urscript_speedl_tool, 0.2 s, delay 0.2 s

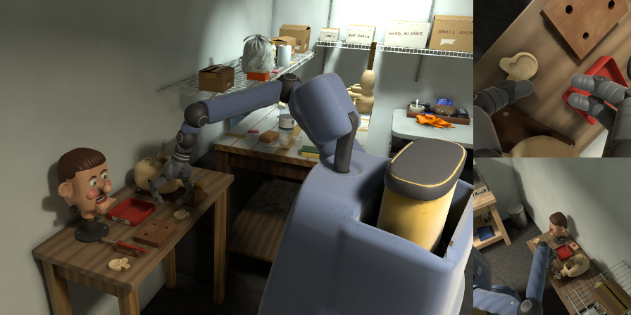R -235 756 1262, -27 95 -14, -89 -30 -34, 51, tips 0 -38 163, 15 35 162, -15 35 161. Base. Camera 813, 1 41 91, 100 -3 0

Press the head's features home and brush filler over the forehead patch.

speedl(in_tool([0.016, -0.028, 0.010, 0.20, -0.12, 0.63]), a=5)
rq_move(174)
set_thumb([0.000, -0.015, -0.010])
set_index([0.000, 0.018, 0.004])
set_middle([0.000, 0.016, 0.002])
set_base([0.000, 0.000, 0.00])
